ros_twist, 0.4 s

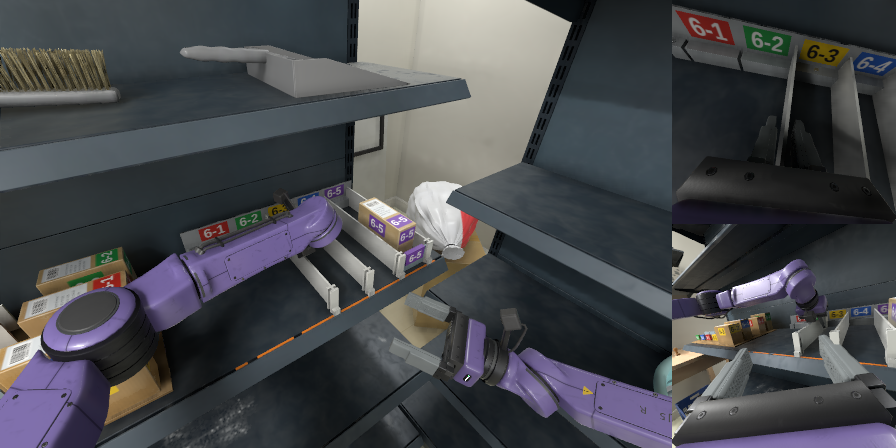R 472 -119 967, 40 90 15, 91 -41 1, 94. L 722 117 940, 59 39 -71, 56 -83 0, 23. Base. Head 0 34. Camera 138 0 1399, 82 0 -57, 0 -100 0

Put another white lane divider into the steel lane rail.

right_twist: {linear: {x: 0.000, y: 0.000, z: 0.000}, angular: {x: 0.00, y: 0.00, z: 0.00}}
right_gripper: {position: 0.094}
left_twist: {linear: {x: 0.000, y: 0.000, z: 0.024}, angular: {x: 0.00, y: 0.00, z: 0.00}}
left_gripper: {position: 0.023}
cmd_vel: {linear: {x: 0.000, y: 0.000}, angular: {z: 0.000}}
head: {pan: 0.00, tilt: 0.00}
